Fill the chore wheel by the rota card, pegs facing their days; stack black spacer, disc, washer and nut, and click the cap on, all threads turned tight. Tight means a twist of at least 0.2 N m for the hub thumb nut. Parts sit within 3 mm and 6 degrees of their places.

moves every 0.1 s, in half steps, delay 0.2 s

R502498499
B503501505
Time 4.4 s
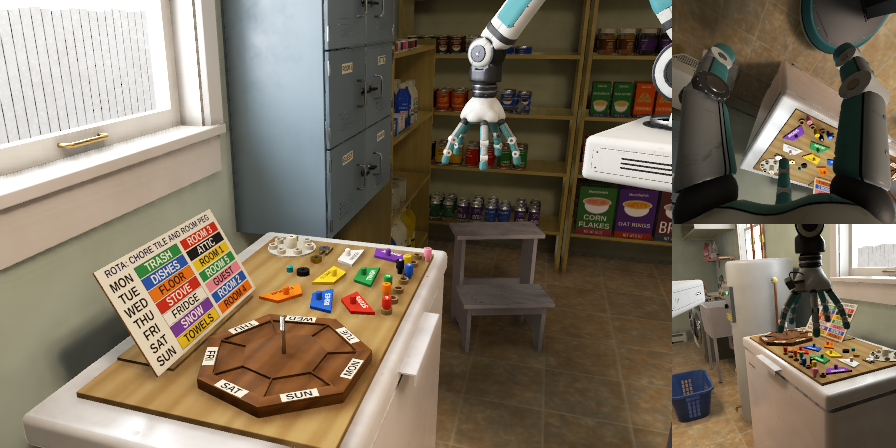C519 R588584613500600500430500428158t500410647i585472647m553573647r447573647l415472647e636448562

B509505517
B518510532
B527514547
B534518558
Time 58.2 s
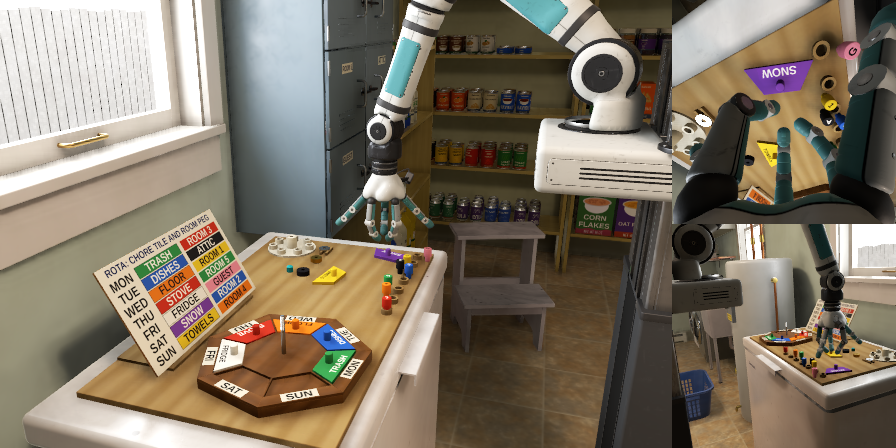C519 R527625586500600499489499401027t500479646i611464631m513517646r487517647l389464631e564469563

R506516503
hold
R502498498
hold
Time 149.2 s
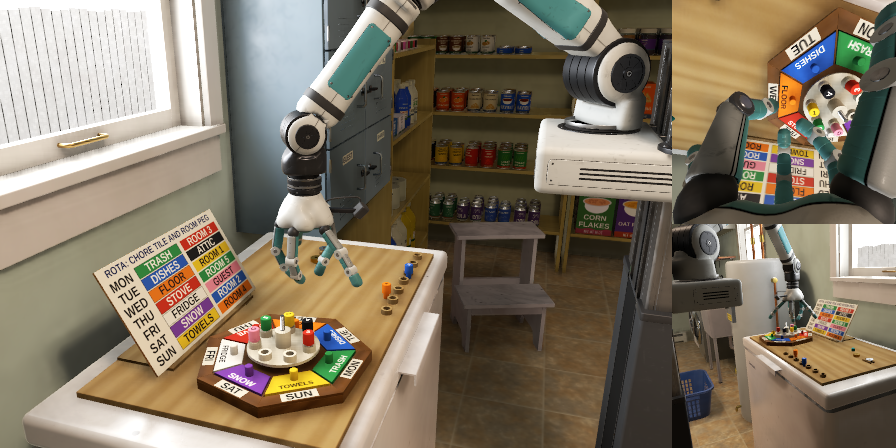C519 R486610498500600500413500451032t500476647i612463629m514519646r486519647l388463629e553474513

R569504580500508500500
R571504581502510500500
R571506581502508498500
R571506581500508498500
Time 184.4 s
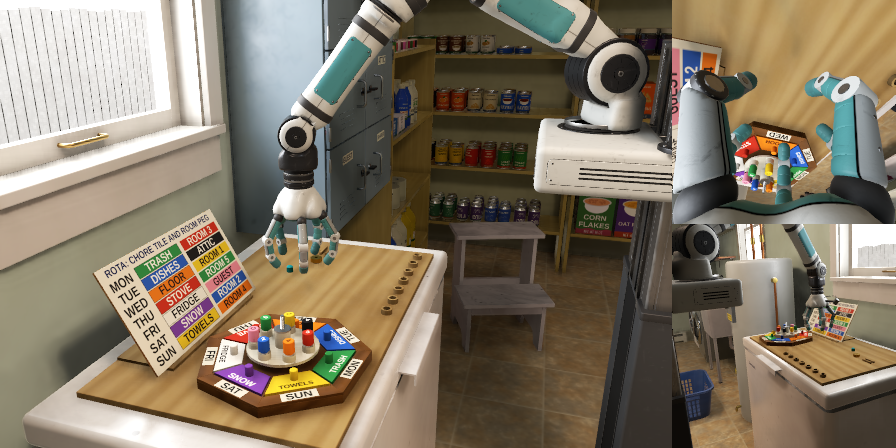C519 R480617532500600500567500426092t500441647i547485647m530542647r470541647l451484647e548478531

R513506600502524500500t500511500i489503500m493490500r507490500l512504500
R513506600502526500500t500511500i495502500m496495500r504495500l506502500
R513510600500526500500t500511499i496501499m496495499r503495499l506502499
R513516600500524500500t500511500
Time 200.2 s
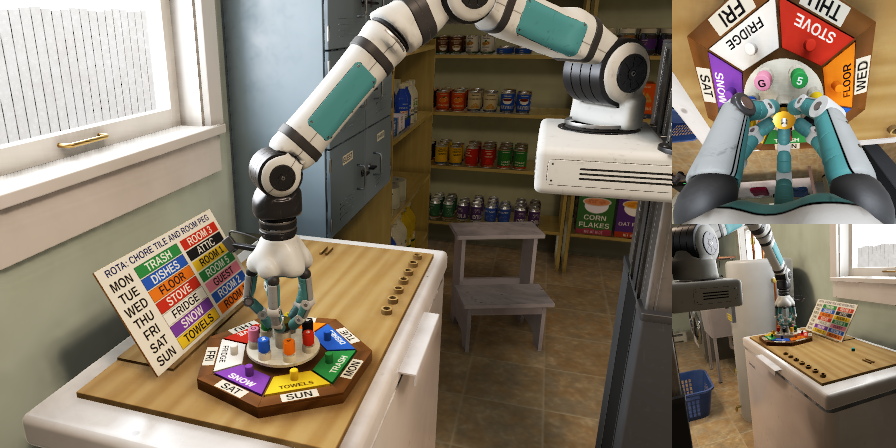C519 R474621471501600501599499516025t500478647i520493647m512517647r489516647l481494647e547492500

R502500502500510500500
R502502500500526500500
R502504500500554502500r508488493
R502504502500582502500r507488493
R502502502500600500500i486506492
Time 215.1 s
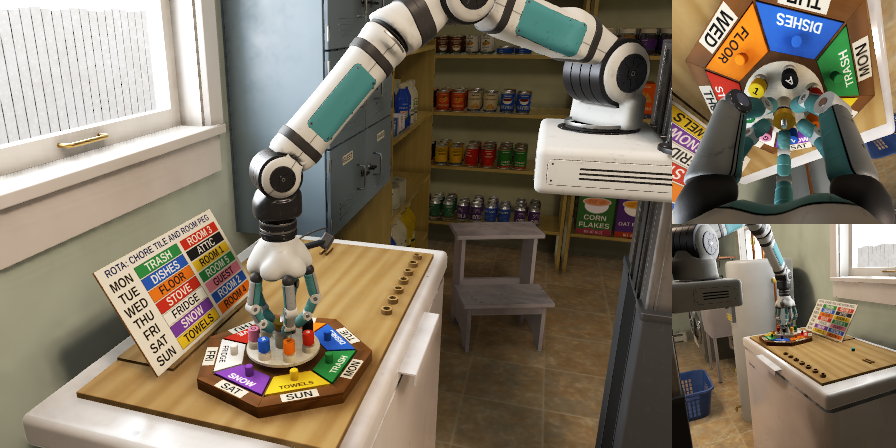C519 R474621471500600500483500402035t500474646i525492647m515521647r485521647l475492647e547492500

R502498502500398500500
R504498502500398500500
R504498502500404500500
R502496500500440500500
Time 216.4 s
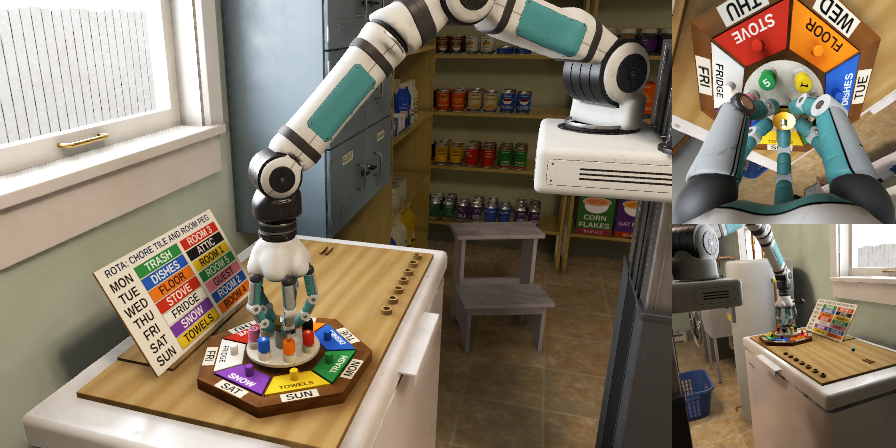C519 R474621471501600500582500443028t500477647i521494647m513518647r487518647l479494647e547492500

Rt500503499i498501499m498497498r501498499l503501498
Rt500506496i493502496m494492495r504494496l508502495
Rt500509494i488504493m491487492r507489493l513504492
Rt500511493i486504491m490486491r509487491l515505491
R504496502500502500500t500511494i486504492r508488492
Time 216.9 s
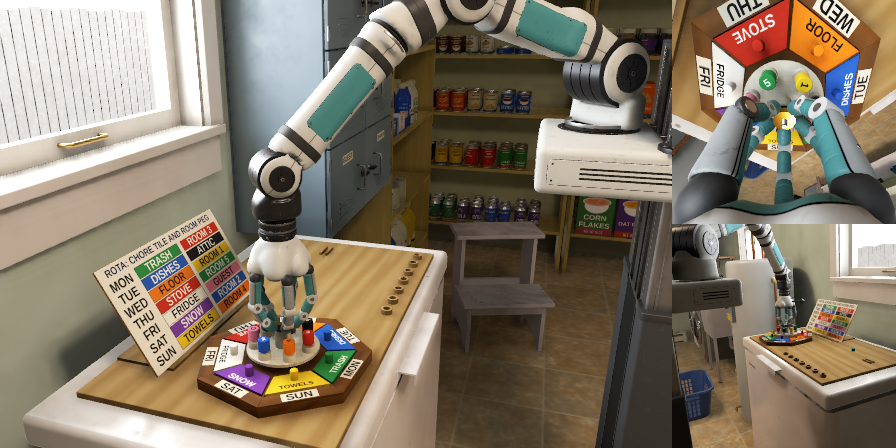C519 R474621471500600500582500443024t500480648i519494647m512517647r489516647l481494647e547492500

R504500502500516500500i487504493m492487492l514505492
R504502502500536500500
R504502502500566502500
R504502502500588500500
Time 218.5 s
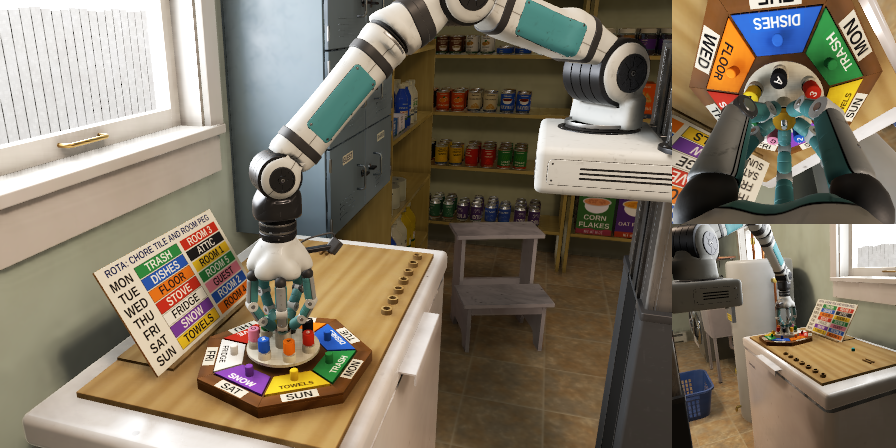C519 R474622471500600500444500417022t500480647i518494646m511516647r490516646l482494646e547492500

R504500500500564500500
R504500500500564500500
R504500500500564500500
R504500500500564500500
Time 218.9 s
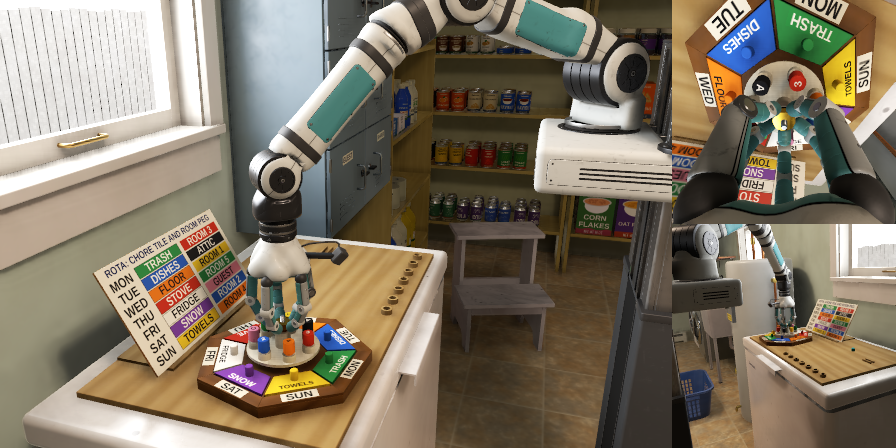C519 R474622471500600500412500452022t500480647i518494646m511516647r490516646l482495646e547492500

R504500500500564500500
R504500500500564500500i488507493r504486493l514502493
R504500500500564500500
R504500502500564500500t500510495i489510493m489490493r502484493l515499493
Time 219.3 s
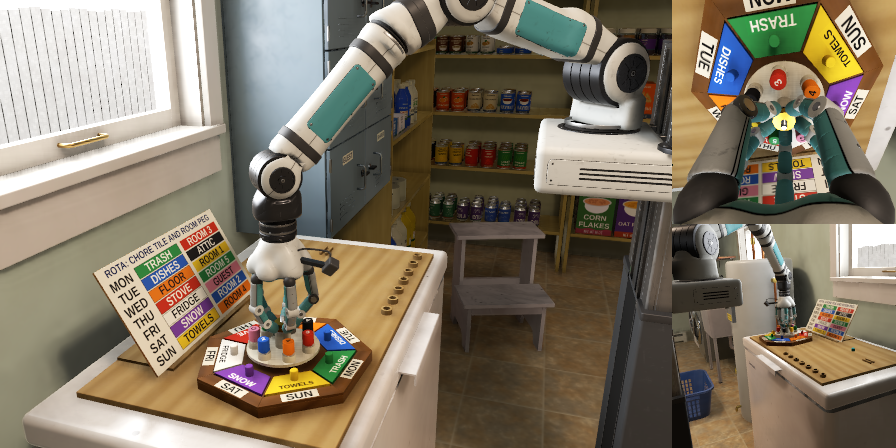C519 R474622471500600500400500497022t500480646i517492646m513514647r491517646l482496646e547492500

R504500502500564500500
R504500500500562500500i490512493m488491493r501484493l516497493
R504500500500562500500
R504500500500564500500
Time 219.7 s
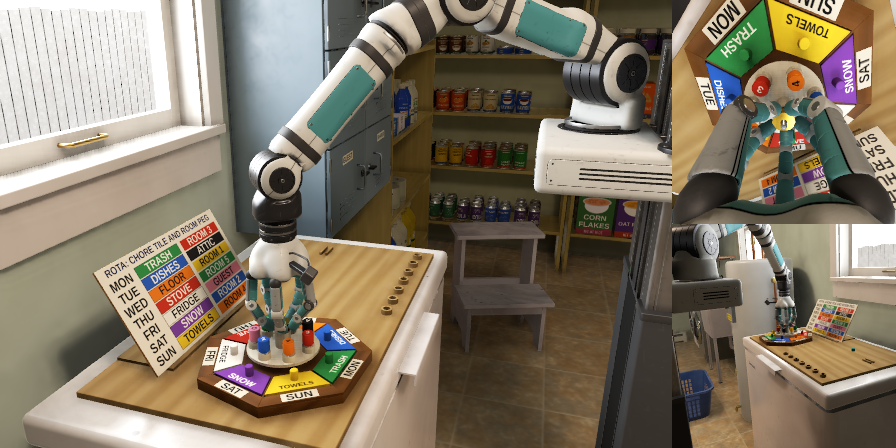C519 R474622471500600500410500543022t500481646i517492646m513513646r492517646l481497646e547492500

R504500502500566500500i490514493m487493493r500482492l517495492
R504500502500564500500
R504500500500548500500
R502498502500490500500m485494493l517493492
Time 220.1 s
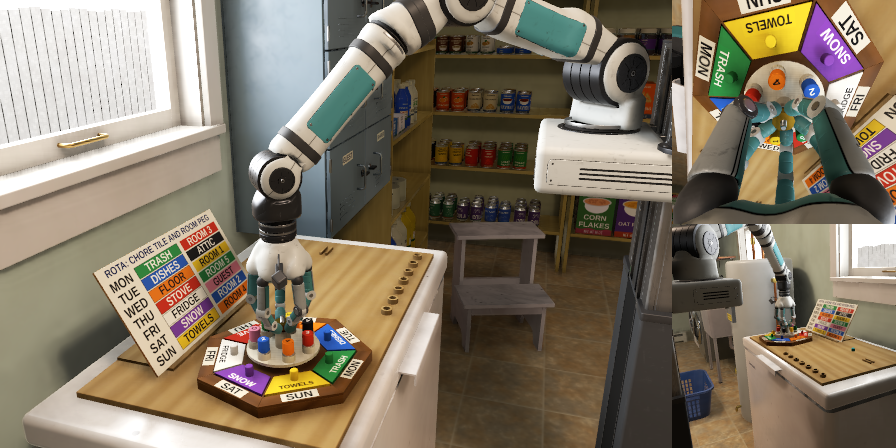C519 R474622471500600500439500579022t500481646i517491646m513513646r492517646l481497647e547492500

hold
Rm484494493r507487493
Rr509489493
hold
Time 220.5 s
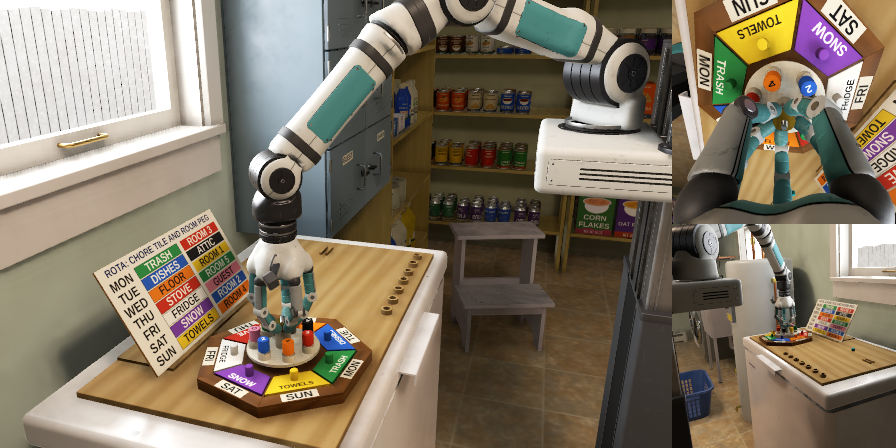C519 R474622471501600500444500583021t500482646i516491646m513514646r485513646l482496646e547493500

R502498502500504500500m484493492r509489492
R502500502500514502500
R502500502500526502500i490515492r510489492l518494492
R502500502500532502500
R502500502500534500500
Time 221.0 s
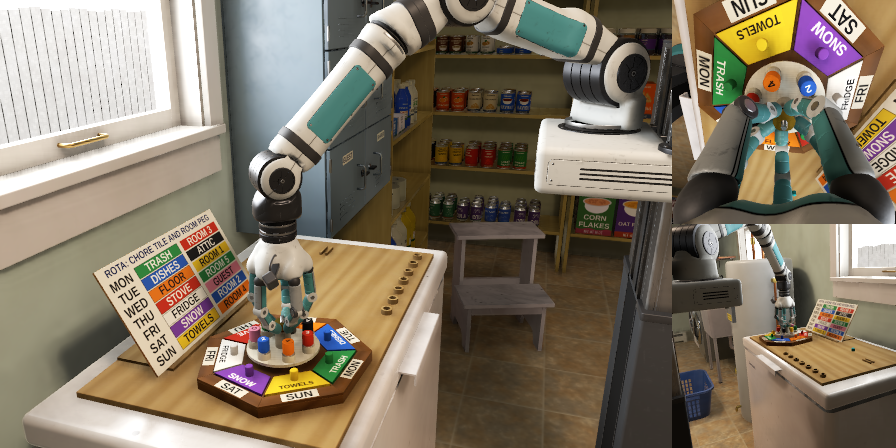C519 R474622471500600500447500585021t500482646i516491646m513514646r486513646l482496646e547492500

R502500502500534500500
R502500502500530500500m482492492l516499492
R502500502500520500500t500507497i492515494l511507494
hold
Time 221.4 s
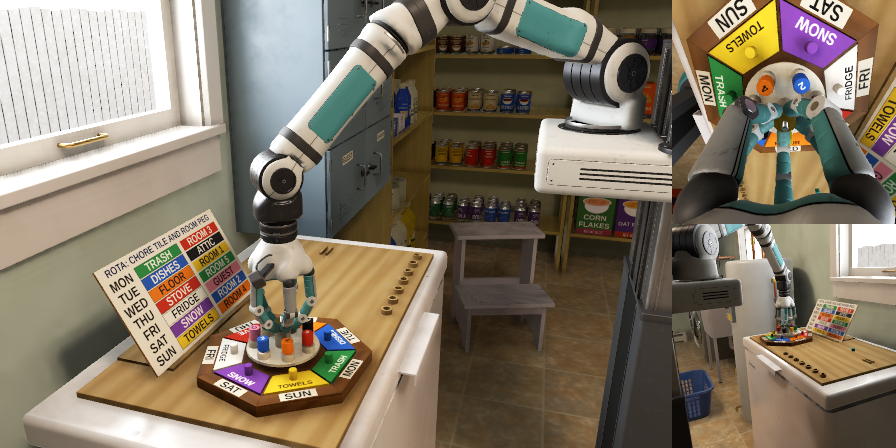C519 R474622471500600500467500594022t500483645i515491645m513515647r488516647l487488645e547492500

Rt500506497i493515494m482492491r508484491l511508494
hold
R502502504498504500500m482492490r508483491l511508493
R502502504498516500500
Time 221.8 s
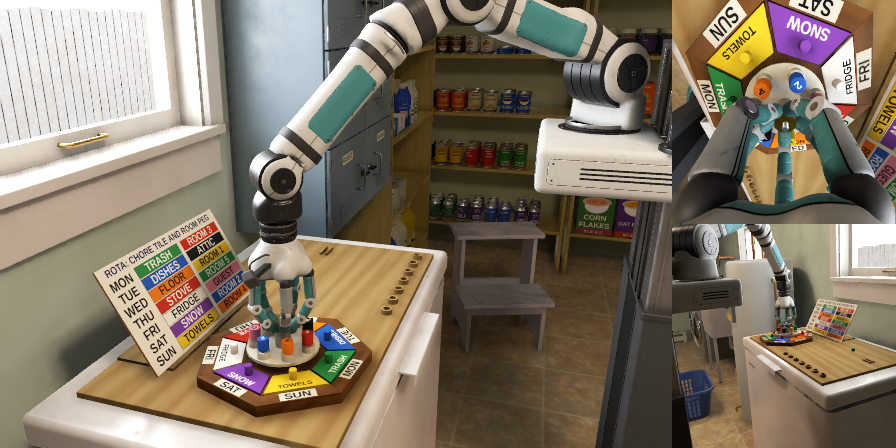C519 R474622471500600500474500597022t500484646i515491646m514515647r488518647l486490646e547492499

R502500504500528500500t500505498l511510493
R504502504500534500500
R504502502500534500500t500506497i492507494r507482490l512510492
R506502503500534500500i492505495r506481490l512510492
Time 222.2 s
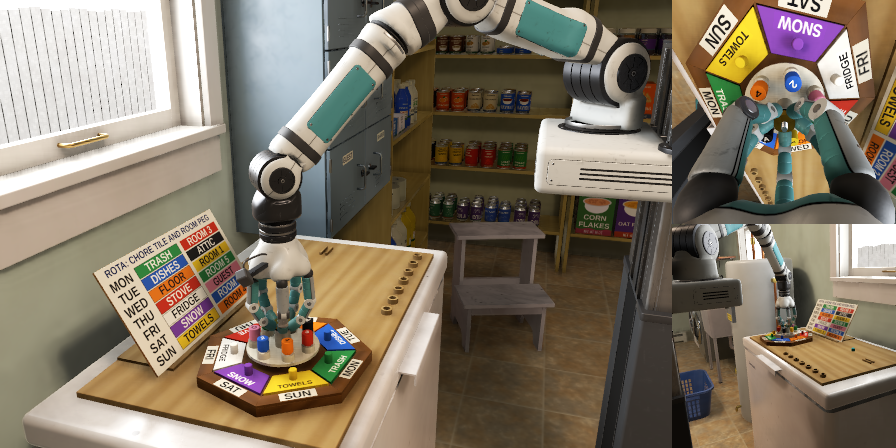C519 R474622471500600500487500599023t500483646i517498645m514514646r489518647l484491647e547493500

R506502503500532500500m481494492
R506500503500522500500r505479490
Rr504479490l515507492
hold
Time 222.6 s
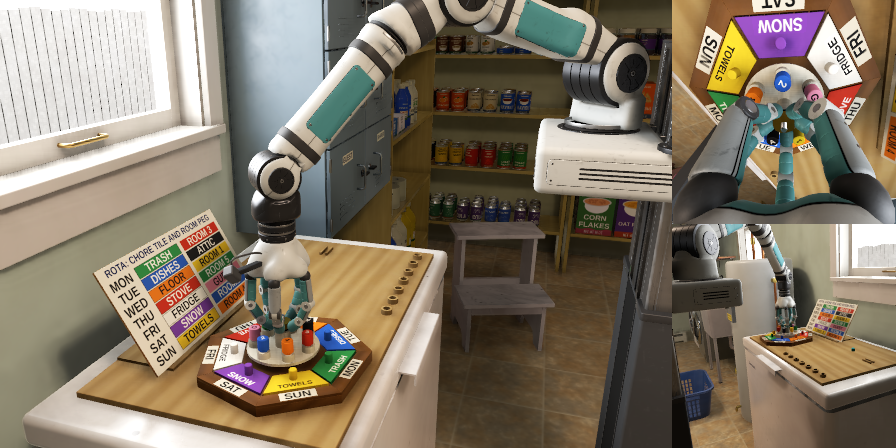C519 R474622471500600500510500600022t500483646i516495645m515511646r490520647l481494647e546493500

Ri494508496
R506502503500504500500t501506497i492508495m479495491r504476488l518508490
R506502503500512500500t501507496i491508494m478495490r505475487l519508489
R508502501500520500500t501507496
R508502501500524500500t501507496i491509494r504474487
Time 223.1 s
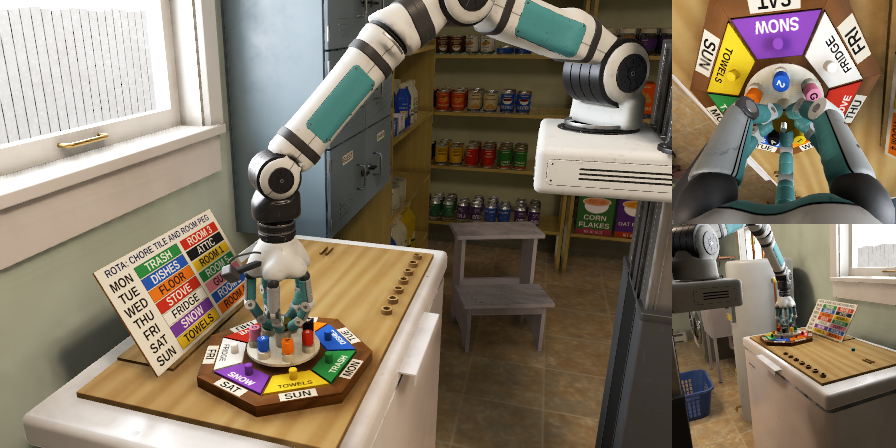C519 R474622471500600500511500599022t500483646i516496645m515511646r490520647l481494647e546493500

R506500501500526502500l520507489
R502500502500526502500i493510494m478496490l521506488
R502500502500524500500l522505488
R504500500500516500500t501507497i493511495l523504488
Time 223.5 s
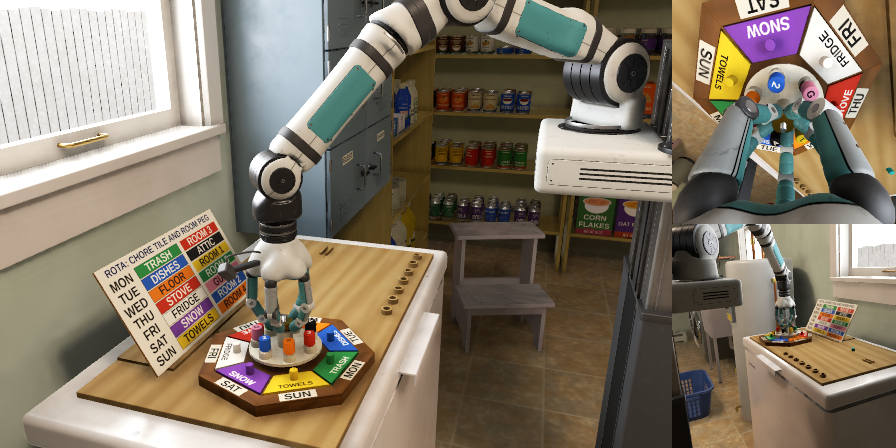C519 R474622471500600500526500597021t500484645i514495645m514510646r491520647l479496647e547492500

R504500500t501507497i494512495l523503488
R504500500500504502500
Rt501508496i485503491m479499492
Rt501509495i487499493
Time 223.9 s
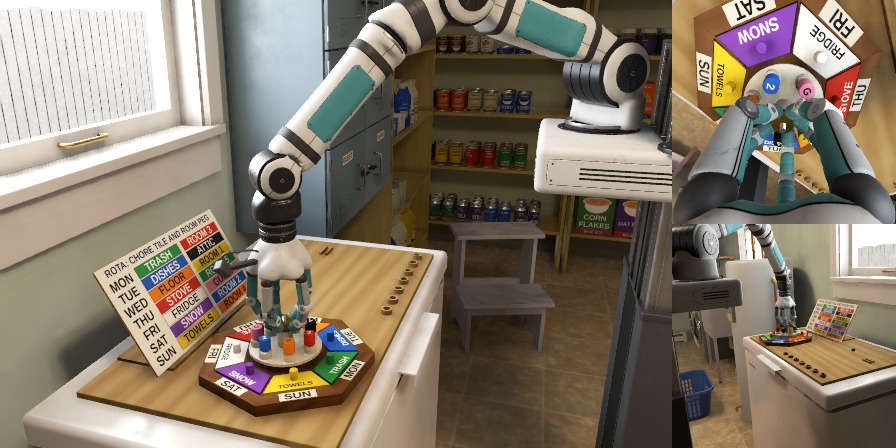C519 R474622471500600500535500594021t500484646i515497645m515509645r492521647l478497647e546493500

Rt501508496i490500495m491493494r504482491l518504491
R504498500500500500500t500503499i497501499m496498499r501493498l506502498
R508494503500496500500t500499500i501501500m501500500r500501500l501500500
R508494503500488502500i501501500l499500500
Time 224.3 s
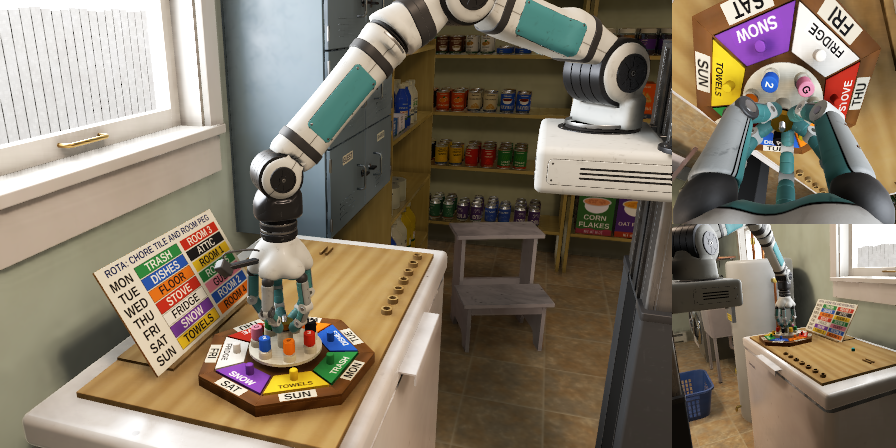C519 R474622471500600500536500593021t500482646i516500645m510514646r493519646l478495647e547492500

R508494503500474502500m500501499r499501499
R506496503500448500500t500500499i500500499l499500499
R504496502500422500500t500498499i502499499m501502499r497502500l497499500
R504498500502410500500t500494500i505495500m504506500r495503501l495498500
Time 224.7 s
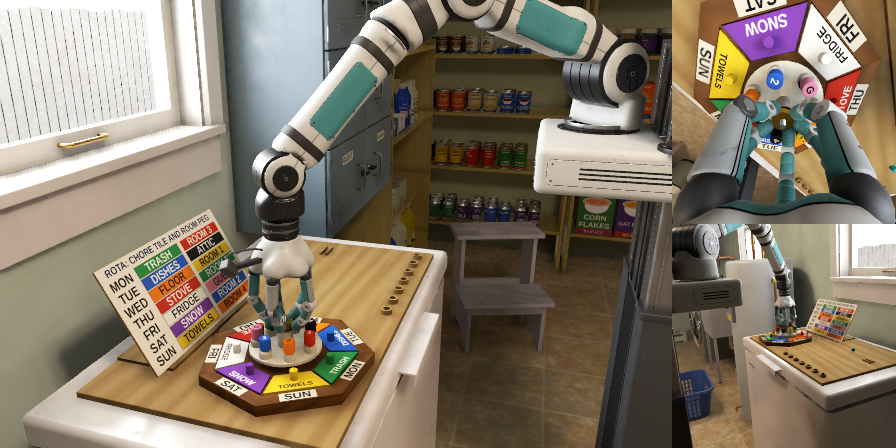C519 R475621471500600500521500598025t500480647i519501646m512515647r493520646l478495648e547491500

R504498500502408500500t500494499i507493500r494501500l498498499
R502498500500408500500i507493501m503504501
R502496502500410500500t500499500i502495501r497499500l501499499
R502498502500410500500
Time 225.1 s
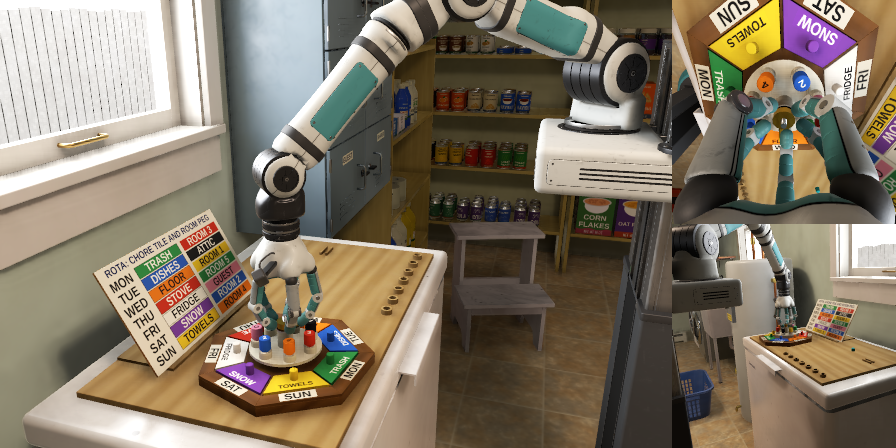C519 R475621471500600500456500590035t500474646i524496645m515520646r488522646l474493647e547491500

R502498500500414500500t500501501
R502498500500446500500t500501500r499499500l500499500
hold
R504498502500498500500
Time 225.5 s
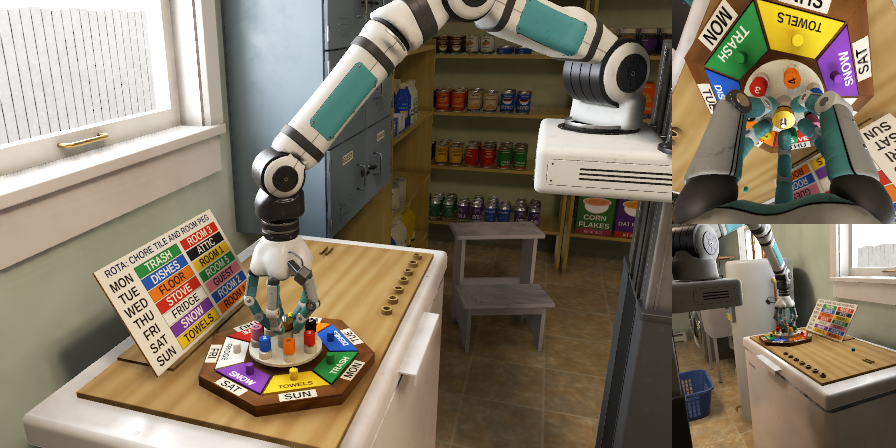C519 R475621472500600500411500546036t500473647i525492646m516521647r485522646l475493646e547491500

hold
Rt500502500i499500500m499498500r501499500l501500500
Rt500505500i496501500m497496500r503496500l504501500
Rm497496500
Rt500505500i496501500m496496500r503496500l504501500
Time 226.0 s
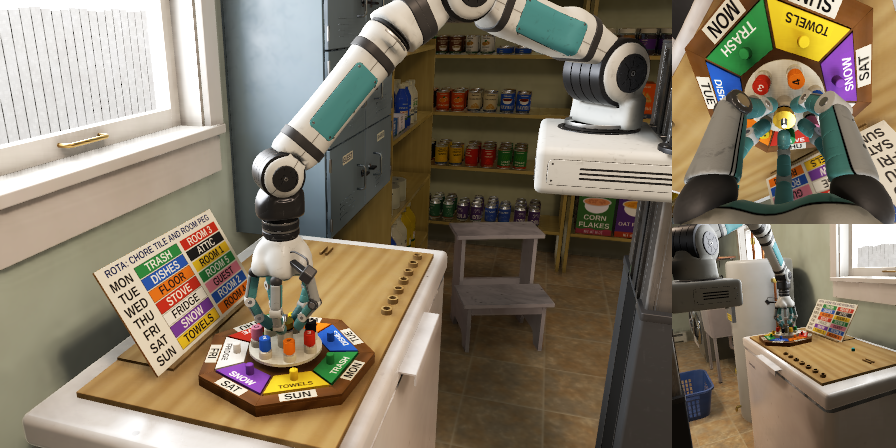C519 R475621472500600500410500543035t500474646i525492646m515521647r485521646l475492646e547491500

Rt500505500i496501500m496495500r503496500l504502500
Rt500500499i496501500r503496500l504502500
Rt500499500i498501500m500499499r503496500l504502500
Rt500502499m498497498r501499499l501500499
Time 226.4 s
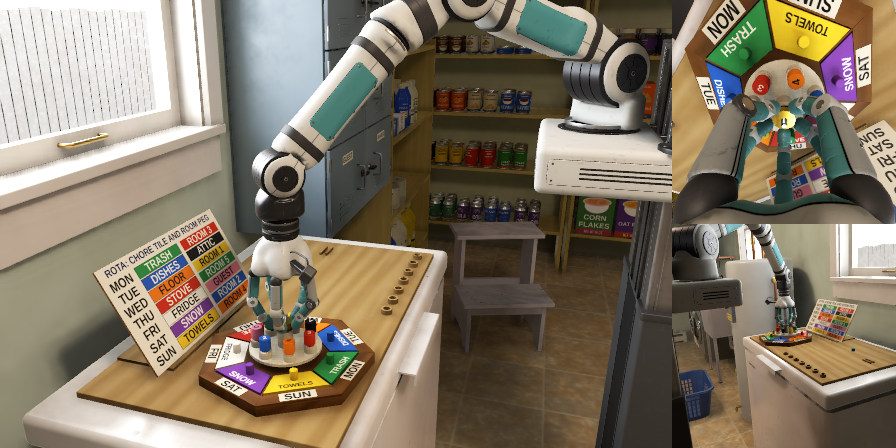C519 R475621472500600500410500544025t500479647i521493647m512517647r488517647l480493646e547491500

Rt500508497i492503496m494491495r504494496l507502496
Rt500513495i486505492m489486491r508489492l514504492
Rt500511495m490487492l513504493
hold
R502496502500502500500i488503494
R502500502500512500500
R502502502500526502500l512504494
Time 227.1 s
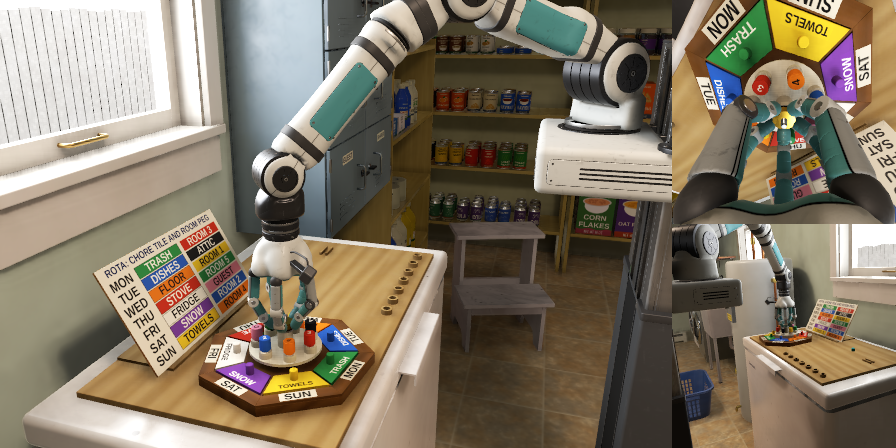C519 R475621472500600500410500544022t500480647i519494646m511516647r489514646l481494646e547491500

R502502500500532502500i487504493m489487491l513504493
R502502500500532500500t500512494i486506492m488486490r508488492l514504492
R502502500500532500500t500514493i484508491m486485489r507485491l516503491
R502502500500534500500t500514492i484509490m485484488l517502491
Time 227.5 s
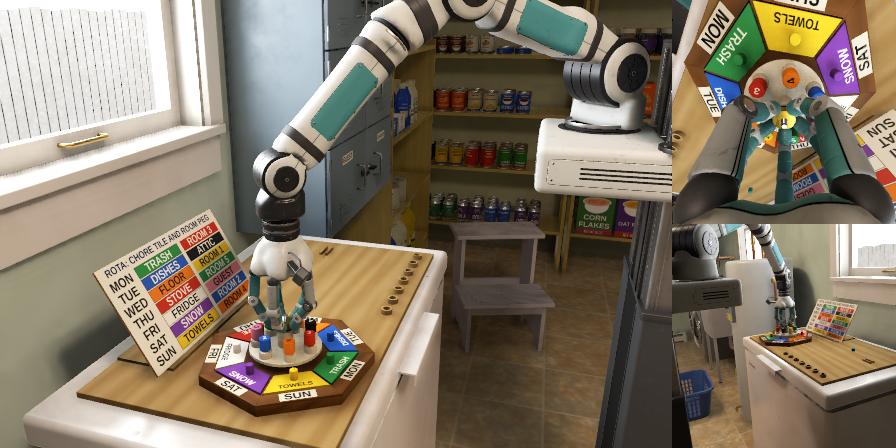C519 R475621472500600500418500557022t500480647i519492646m513515647r491515646l481496646e547491500

R500502500500534500500i484510490m484485488r505483491l516500492
R500502500500534500500t500515492i485511490r504482491
R502500502500534500500i487513491m484487489r503482491l517497492
R504500502500532502500i489515492m484488489r502482491l518496492
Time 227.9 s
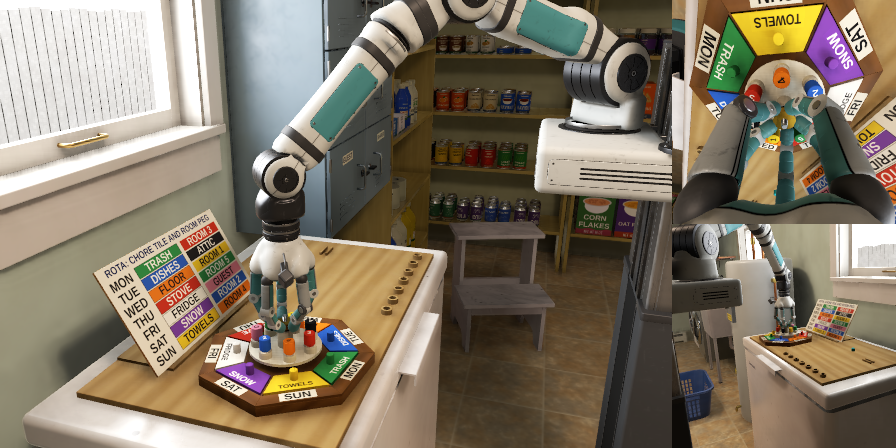C519 R475622472500600500433500574021t500480647i517490645m513513647r493516646l482498645e547492500

R504500502500520502500i490516492m483489489r501481491l519494491
Ri490517492m482490489r500480491l519493491
R504500502500504500500i490518492r499479491l519492491
Ri490519492m481491490r498479491l519492491
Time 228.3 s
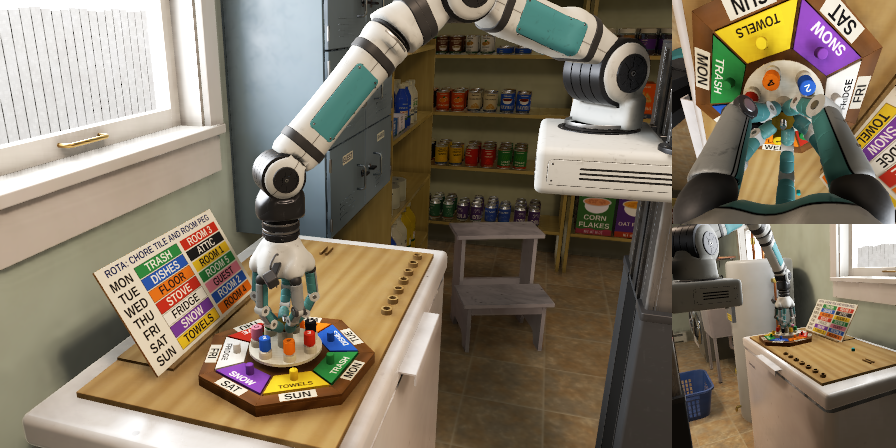C519 R475622471499600500449500586020t500480647i516489645m513512646r494517645l481498646e547491500

hold
Rt500511494i490511494m489491493r502485493l514499494
Rt500504498i497504498m496497498r500494498l505499498
Rt500499500i500499500m501500500r500501500l500501500
hold
Rt500499500i501500500m500501500r499500500l499500500
Rr498500500l499499500
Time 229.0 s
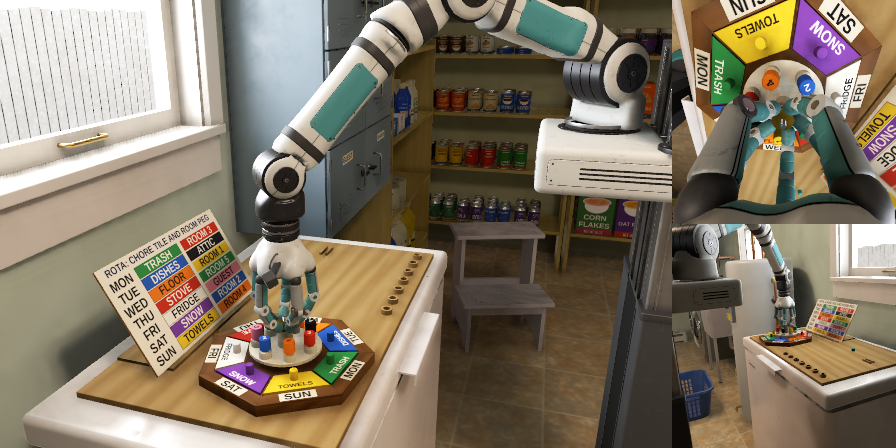C519 R475622472499600500449500586022t500479647i517489646m514512647r495518646l480497646e547491500

Rt500497499i503500499m501503499r497502500l497498499
Rt500495499i506501499m503507499r493504500l495497499
Ri508502500m502508499r492503500l496496500
Rt500498500i506503501m501506500r494502501l498497501
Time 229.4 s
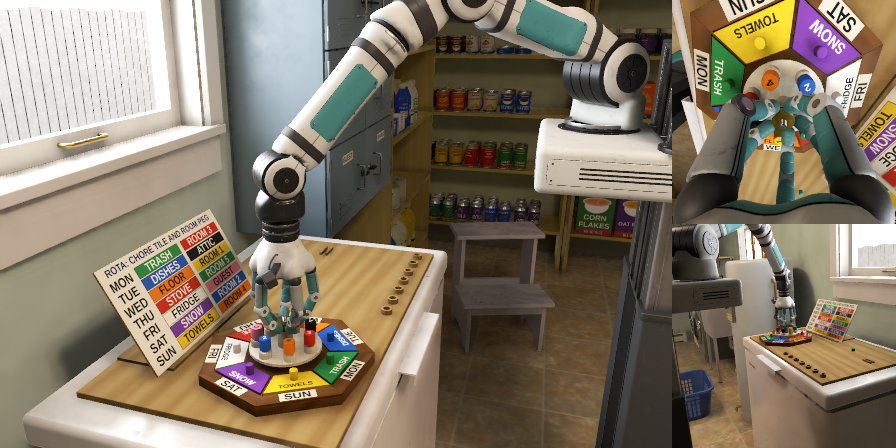C519 R475622472500600500450500587025t500477647i518488646m514514647r493519646l479496646e547491500

R502494500i502502501m500503501r497500501
R502476500i500502501r498500501l500499501
R502456502
R504438504m499500500
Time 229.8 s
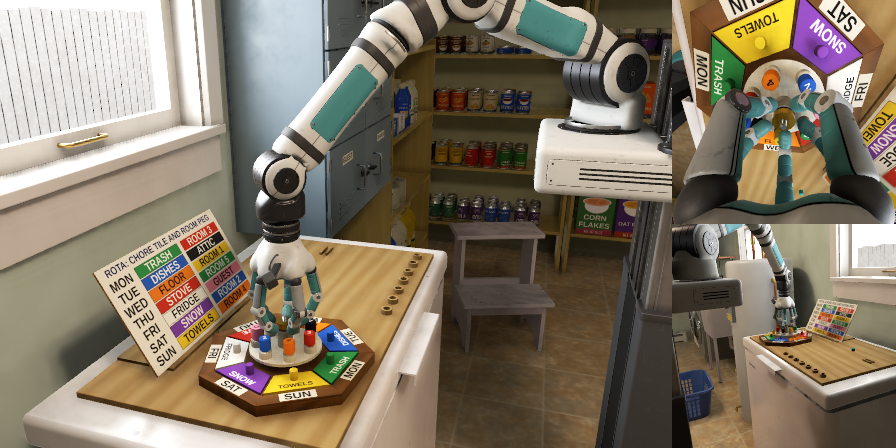C519 R475622472500600500450500587036t500474646i525491646m516521646r486522646l475493646e547491500

R503428512
R499428540
R498438570
R498466592
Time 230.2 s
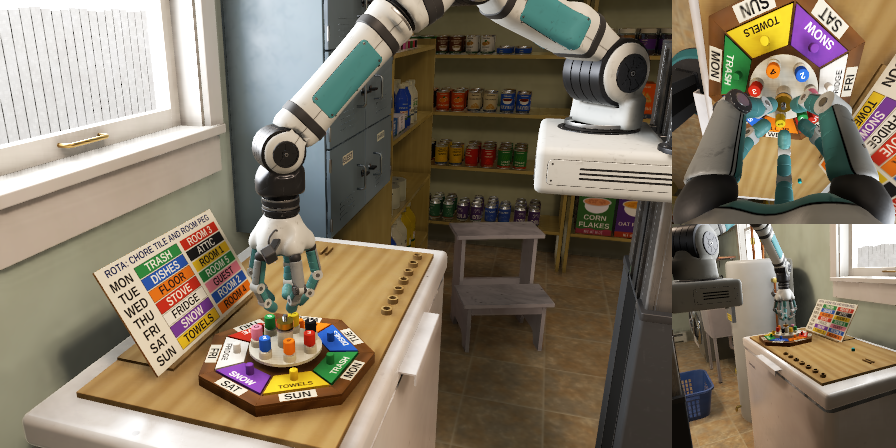C519 R475610473499600500450499587036t500474646i525492646m515521647r485521647l475492647e550483502

R496494602
R496514604
R496524602
R498528602
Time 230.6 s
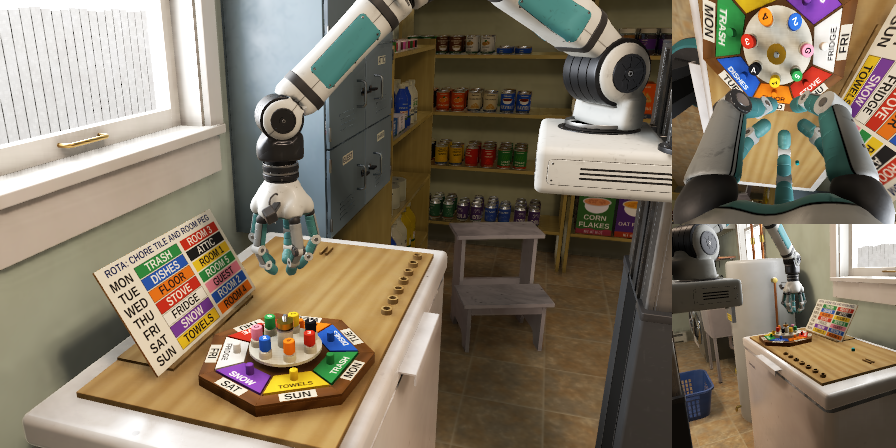C519 R474602491499600500450500587036t500474646i525492646m515521647r485521647l475492647e552476511

R496526602500500500500
R496524602
R496526604
R496526604
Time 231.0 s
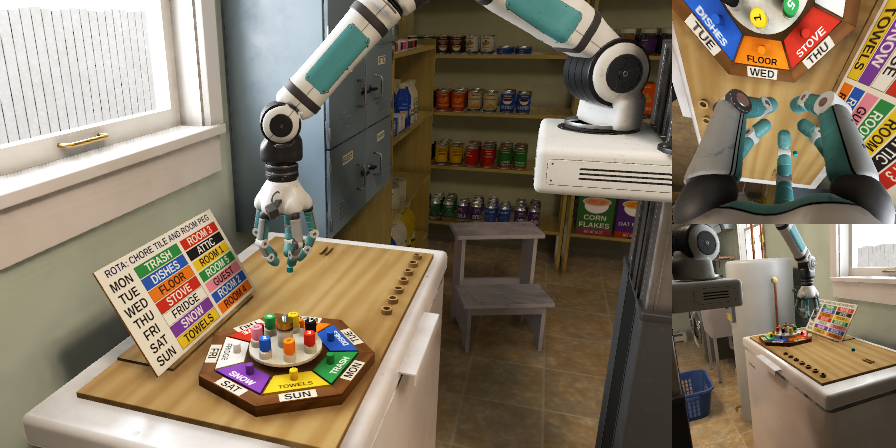C519 R473608513500600500450500587036t500474646i525492646m515521647r485521647l475492647e549478522

R496526602
R496526602
R498528602
R496528602
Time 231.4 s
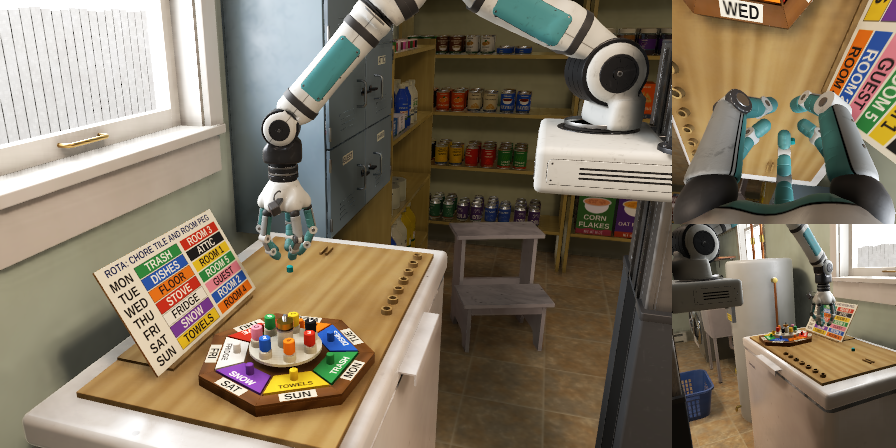C519 R471614535500600499450500587036t500474646i525492646m515521647r485521647l475492647e546482533

R497530600
R497538596
R498546586
R499548558
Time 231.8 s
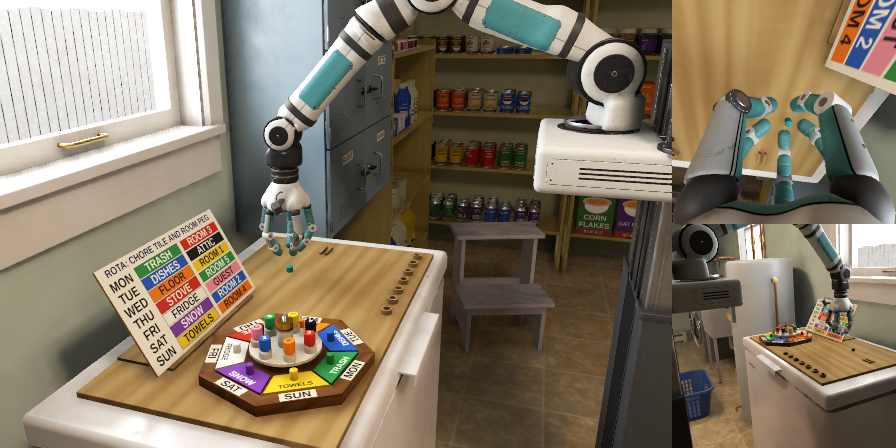C519 R470621557500600499450500587036t500474646i525492646m515521647r485521647l475492647e544489544

R501542528
R501524510
hold
R504498500
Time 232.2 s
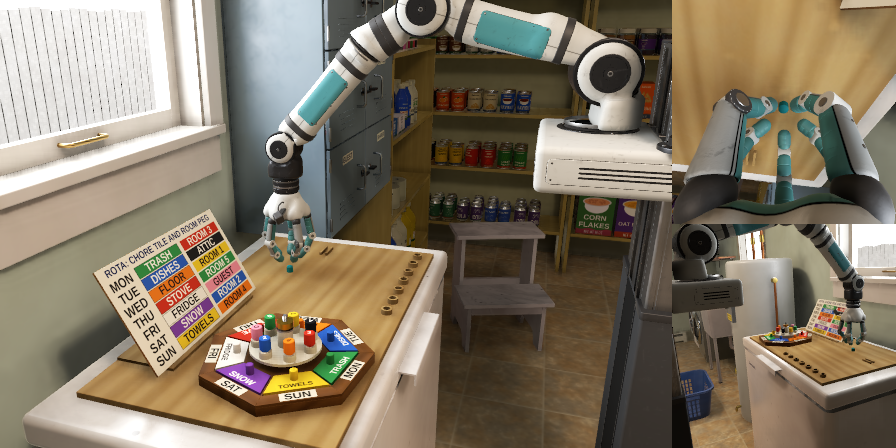C519 R469632570500600499450501587036t500474646i525492646m515521647r485521647l475492647e541499552

hold
R502500500t500501500i499500500m499499500r501498500l502500500
R502508500t500504500i495501500m497496500r503496500l505501500
R506518499
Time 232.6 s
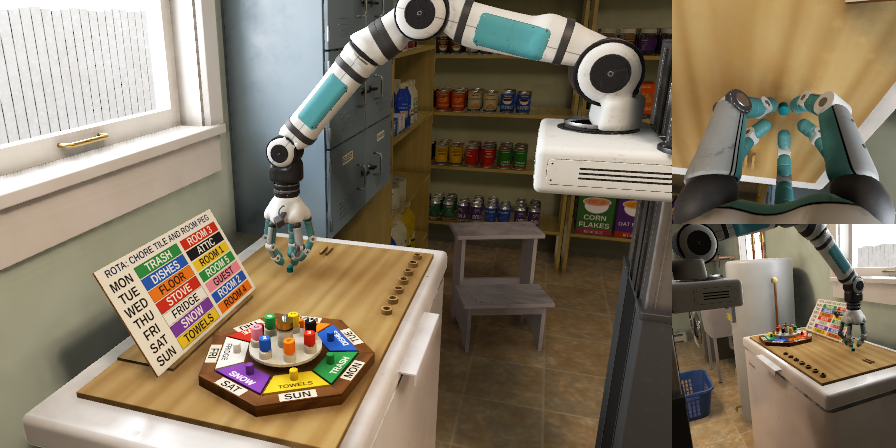C519 R470633571500600500450500587036t500474646i525492646m515521647r485521647l475492647e541499552

R506524499t500504500i495502500m497496500r503496500l505502500
R504522500t500504500i495502500m497496500r503496500l505502500
R502514500t500504500i495502500m497496500r503496500l505502500
Rt500504501i495502500m497495500r503495500l506502500
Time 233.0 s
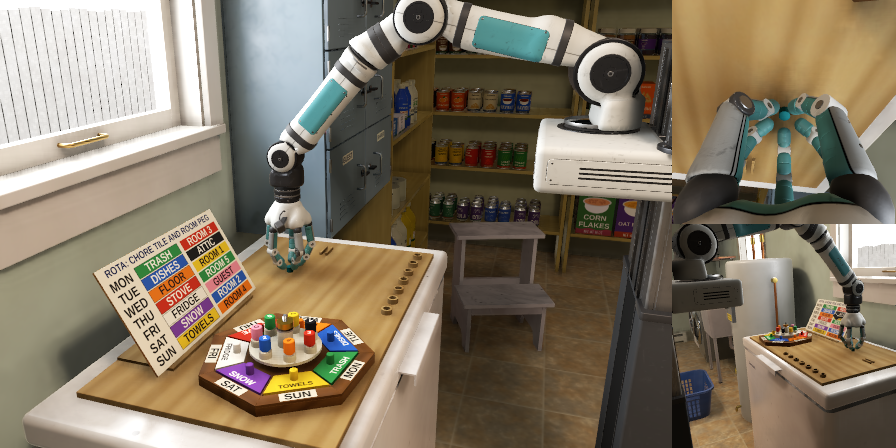C519 R470636570500600500450500587028t500478646i520493647m513518647r487518647l480493647e541502552

Rt500504501i495502500m497495500r503495500l506502500
Rt500505500i495502500m497495500r503495500l506502500
Rt500506500i495502500m497495500r504495500l506502500
Rt500506499i499500499m499499499r501499499l501500499
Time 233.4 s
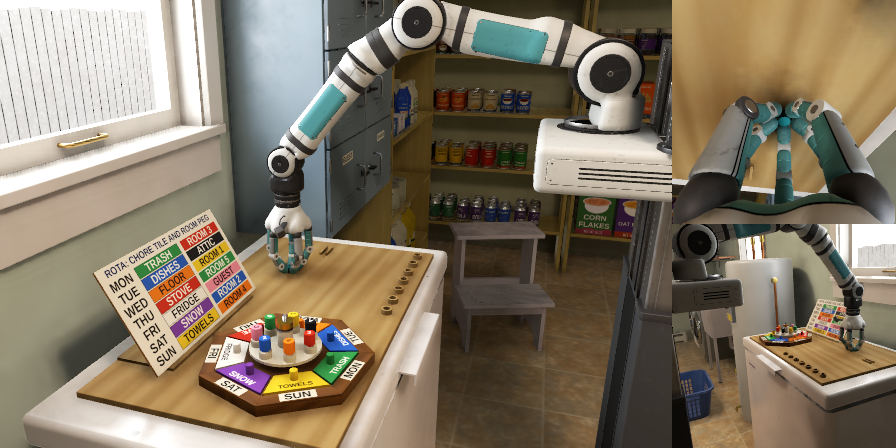C519 R470638570500600500450500587017t500482647i515495647m509513647r491513647l486495647e540503552

Rt500502499i496501498m498497498r503497498l504501498
Rt500504497i491503495m494493495r505493495l509503495
R502498502t500507495i486505492m491488492r508488492l514505492
R502494502t500509495i485505491m490487491r509487491l516505491
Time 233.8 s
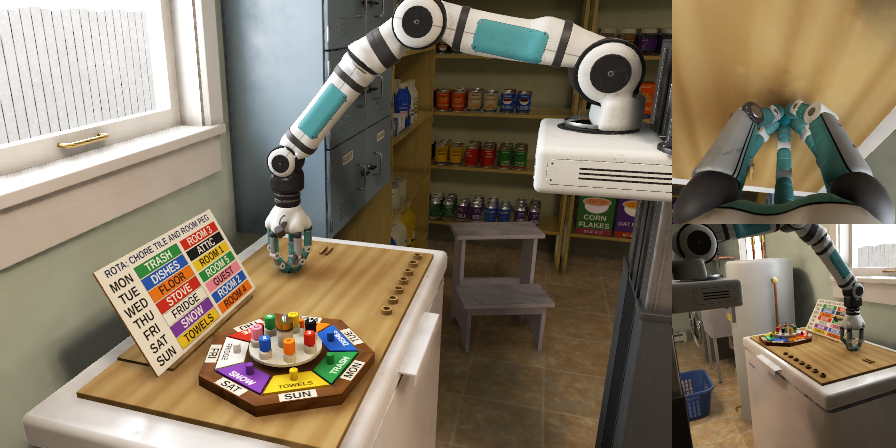C519 R470638570500600500450500587012t500487647i514495647m509512648r492511648l487496648e540503552

R502476498t500509495
R503456490m491488492
R504442462
R508440430i486505492l515506491
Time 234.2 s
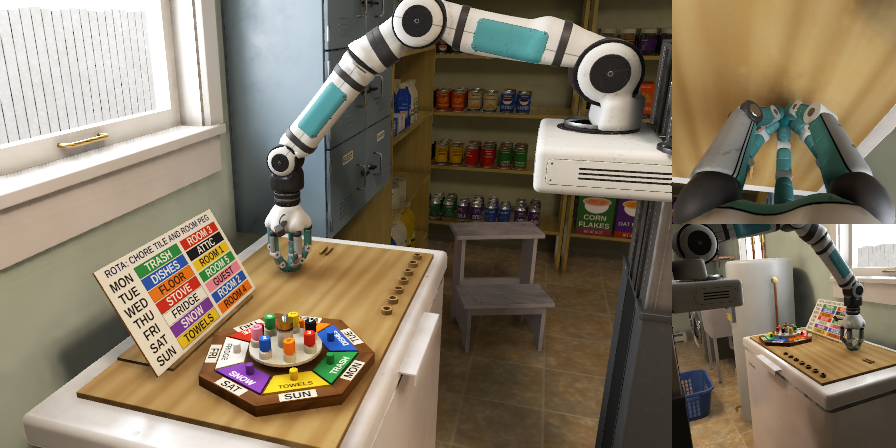C519 R470637570500600500450500587010t500487646i513496647m508511647r492510647l488496648e540502552

R508448410
R507458404
R507464400
R507468400
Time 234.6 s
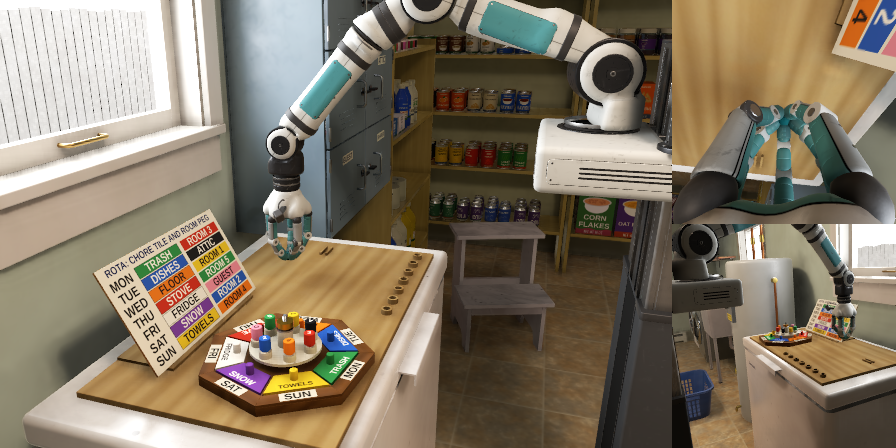C519 R471625557499600500450500587010t500487646i513496647m508511647r492510647l488496648e543491544

R507470400
R509470400
R510470398
R510470398
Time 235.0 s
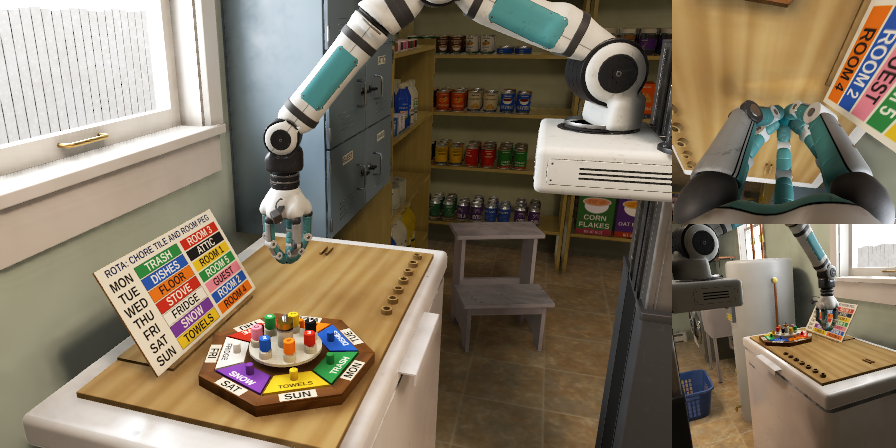C519 R472618535500600500450500587010t500487646i513496647m508511647r492510647l488496648e545484533

R505468400
R507470400
R507470400
R508470398
